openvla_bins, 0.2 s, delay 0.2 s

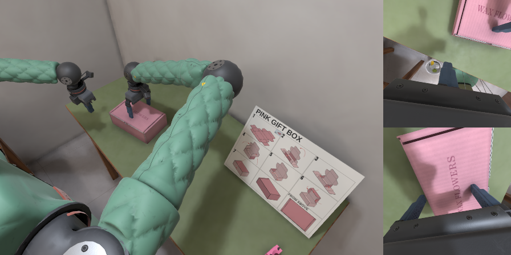R -250 -91 1232, -3 70 72, -58 57 -58, 110. L -450 -81 1133, 8 60 80, 81 43 -40, 0. Base. Camera 959, -2 -65 -76

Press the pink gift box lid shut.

128 128 128 128 129 128 254 128 128 128 128 128 128 1 128 128 128
